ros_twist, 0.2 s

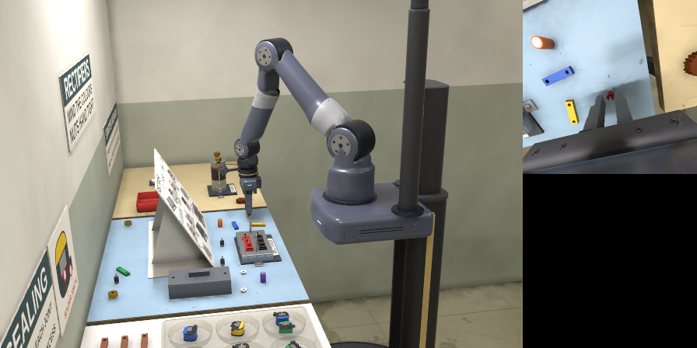R 334 -294 34, 1 0 -100, -1 -100 0, 19. Base. Camera 562 1568 771, -14 -94 -31, -99 15 -2

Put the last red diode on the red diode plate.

twist: {linear: {x: 0.002, y: -0.001, z: -0.002}, angular: {x: 0.00, y: 0.00, z: 0.00}}
gripper: {position: 0.000}
cmd_vel: {linear: {x: 0.000, y: 0.000}, angular: {z: 0.00}}
